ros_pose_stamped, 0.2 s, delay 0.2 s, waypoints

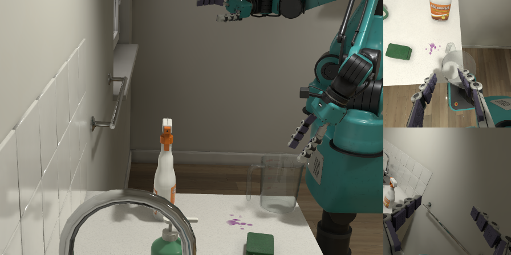R 493 -147 491, 86 51 -7, 51 -81 28, 116. L 264 372 199, 43 -14 -89, 16 -96 22, 56. Camera 644 1765 720, -6 -95 -32, -100 5 5
right_pose: {position: {x: 0.4928, y: -0.1467, z: 0.4911}, orientation: {x: -0.671, y: -0.293, z: -0.676, w: 0.087}}
right_gripper: {position: 0.1160}
left_pose: {position: {x: 0.2643, y: 0.3724, z: 0.1989}, orientation: {x: 0.968, y: 0.103, z: 0.210, w: 0.093}}
left_gripper: {position: 0.0564}

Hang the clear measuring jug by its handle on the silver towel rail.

right_pose: {position: {x: 0.4930, y: -0.1463, z: 0.4911}, orientation: {x: -0.670, y: -0.293, z: -0.676, w: 0.087}}
left_pose: {position: {x: 0.2591, y: 0.3755, z: 0.1915}, orientation: {x: 0.966, y: 0.021, z: 0.255, w: 0.030}}
